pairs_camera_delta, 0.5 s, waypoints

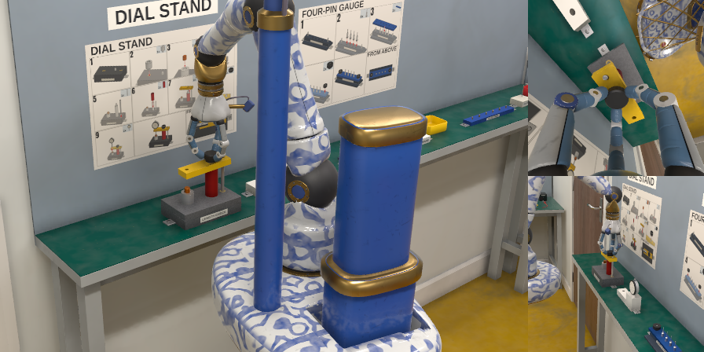R -126 -56 1884, -2 91 42, -37 38 -85, 29, tips 0 -22 146, 21 11 146, -19 12 147. Base. Camera 895, 2 -91 -42

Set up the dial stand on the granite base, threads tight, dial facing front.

position x=+0 y=+0 z=+0 rotation rx=-1.4 ry=+58.3 rz=+27.0 grip=-16 thumb thumb_x=+0 thumb_y=+26 thumb_z=-15 index index_x=-32 index_y=-17 index_z=-22 middle middle_x=+31 middle_y=-20 middle_z=-23 | base forward=+0 left=+0 turn_left=+0.0
